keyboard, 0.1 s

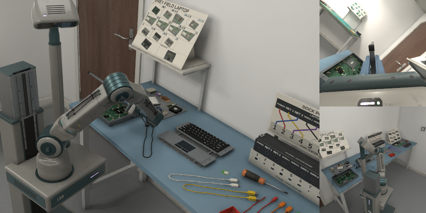R -119 851 1631, -74 -12 66, 50 -76 42, 12. Base. Camera 1013, 4 48 87, 100 -8 0

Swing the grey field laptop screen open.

> a4 f9 s4 i2 l2 x12
